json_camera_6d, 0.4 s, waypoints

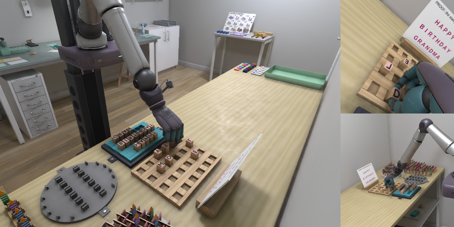R 7 99 741, -2 86 51, 78 34 -53, 5, tips 15 34 124, 16 63 125, 7 43 71, -10 40 63, -21 39 57. Camera 503, 2 -86 -51
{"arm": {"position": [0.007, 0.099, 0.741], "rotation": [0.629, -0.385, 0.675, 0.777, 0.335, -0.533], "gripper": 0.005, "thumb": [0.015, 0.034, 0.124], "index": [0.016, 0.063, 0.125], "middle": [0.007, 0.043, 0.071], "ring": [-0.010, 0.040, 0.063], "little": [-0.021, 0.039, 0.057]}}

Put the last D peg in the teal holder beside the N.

{"arm": {"position": [0.008, 0.064, 0.720], "rotation": [0.636, -0.382, 0.671, 0.771, 0.339, -0.539], "gripper": 0.000, "thumb": [0.020, 0.070, 0.104], "index": [0.023, 0.025, 0.104], "middle": [0.007, 0.043, 0.066], "ring": [-0.010, 0.040, 0.058], "little": [-0.021, 0.040, 0.053]}}
